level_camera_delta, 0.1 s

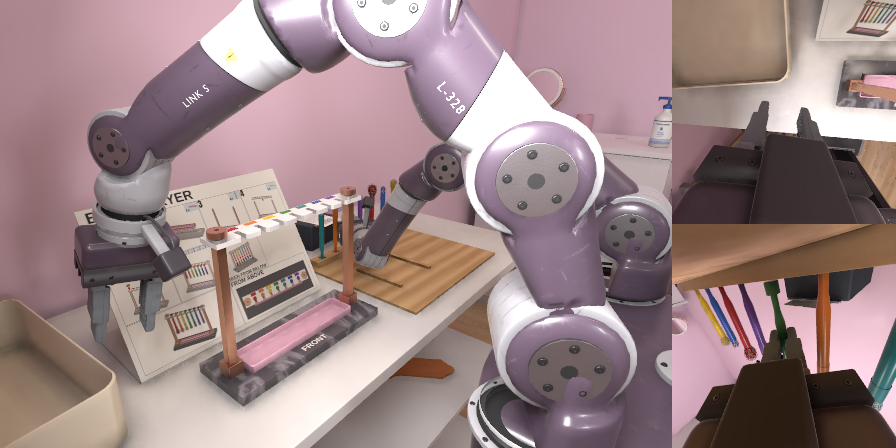R 30 386 1082, -21 0 98, -98 0 -21, 11. L -254 282 437, -26 96 7, 77 16 62, 42. Base. Camera 486, 0 35 94, 100 1 0

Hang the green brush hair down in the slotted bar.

R507471478502499495489 L500500500500500500500 B500500500
